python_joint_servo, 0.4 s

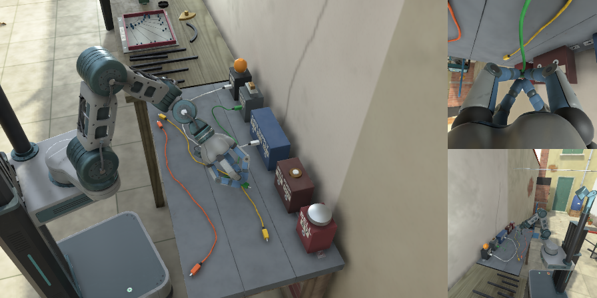R joints 70 -76 12 130 50 12 5, 476 -372 108, 30 -72 -63, 82 -13 55, 8, tips 0 -19 155, 18 0 156, 0 8 151, -9 0 151. Torso joints 514. Camera 48 -985 990, 36 60 -71, 86 -52 0
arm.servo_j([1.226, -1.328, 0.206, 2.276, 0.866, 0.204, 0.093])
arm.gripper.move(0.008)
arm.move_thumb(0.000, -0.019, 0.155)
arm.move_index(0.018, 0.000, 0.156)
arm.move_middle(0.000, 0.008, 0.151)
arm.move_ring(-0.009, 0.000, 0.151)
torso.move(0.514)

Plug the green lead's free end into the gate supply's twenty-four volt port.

arm.servo_j([1.267, -1.430, 0.079, 2.409, 0.727, 0.064, -0.036])
arm.gripper.move(0.000)
arm.move_thumb(0.000, 0.006, 0.140)
arm.move_index(-0.019, 0.000, 0.128)
arm.move_middle(0.000, -0.018, 0.131)
arm.move_ring(0.017, 0.000, 0.130)
